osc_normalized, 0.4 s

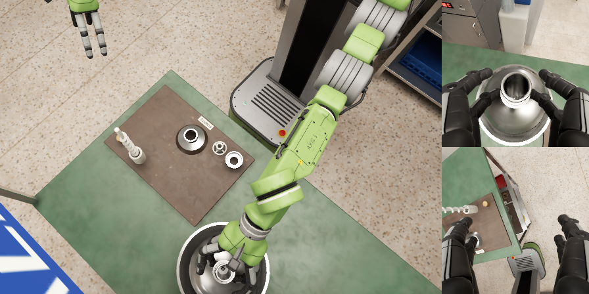R 630 -350 254, 34 14 -93, -33 -91 -26, 126, tips 18 -74 147, 18 74 147, -18 74 147, -18 -74 147. L 840 323 265, 69 12 -71, 17 -99 0, 70, tips 19 43 147, 18 -43 147, -18 -29 146, -18 30 146. Base. Camera 816 293 1033, -23 -20 -95, -67 74 1

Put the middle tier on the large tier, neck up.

[0.000, 0.000, 0.000, 0.000, 0.000, 0.000, -1.00, 0.000, 0.000, 0.000, 0.000, 0.000, 0.000, 0.000, 0.000, 0.000, 0.000, 0.000, 0.000, 0.004, 0.000, -0.119, 0.000, 0.000, 0.000, -0.12, 0.000, 0.000, 0.000, 0.000, 0.000, 0.000, 0.000, 0.000, 0.000, 0.000, 0.000, 0.000, 0.000, 0.000, 0.000]
